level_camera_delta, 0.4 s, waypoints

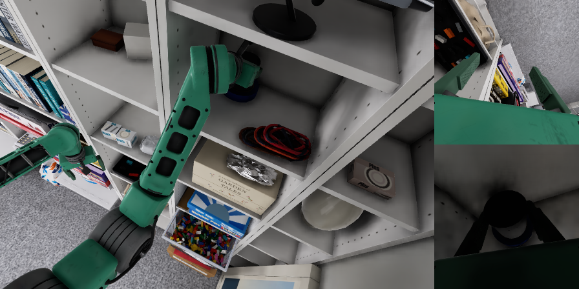R 128 355 523, 45 45 78, 87 0 -50, 73. L -416 883 435, 0 100 0, -89 0 -45, 104. Base. Camera 1857, 11 81 58, 99 -14 0

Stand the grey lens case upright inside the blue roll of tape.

R502499506500500500492 B500500500
